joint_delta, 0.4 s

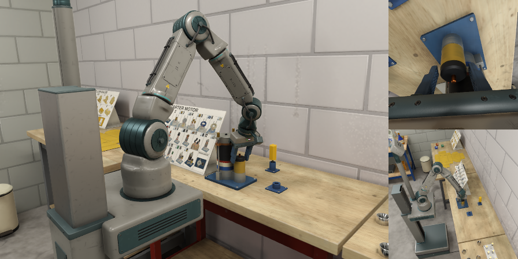R joints -12 31 -24 121 53 41 -126, 505 17 105, 10 33 -94, -96 28 0, 54. Torso joints 580. Base. Camera -404 -743 500, 65 73 -22, 74 -67 -3

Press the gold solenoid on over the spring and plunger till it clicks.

R491436462490418556563500 B500500500
